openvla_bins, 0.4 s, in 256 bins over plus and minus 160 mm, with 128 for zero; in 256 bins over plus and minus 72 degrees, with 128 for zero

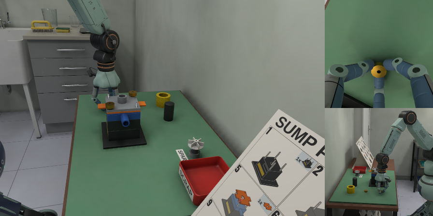R -208 -4 899, -6 89 45, 90 -14 41, 19, tips 0 -17 146, 15 8 146, -15 10 146. Base. Camera 435, 6 -89 -45

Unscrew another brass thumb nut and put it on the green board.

128 127 128 128 128 128 48 128 117 131 141 134 133 113 136 134 128 128 128
